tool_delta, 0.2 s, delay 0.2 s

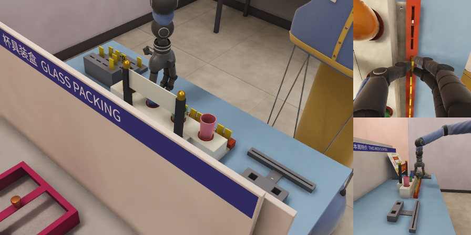R -9 869 1160, 1 100 1, 68 -2 74, 0, tips 0 -11 176, 15 12 178, -15 11 178. Base. Camera 942, 4 65 76, 100 -6 0

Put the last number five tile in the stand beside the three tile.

R500500489500500500508t500496500i500505500m500504500 B500500500
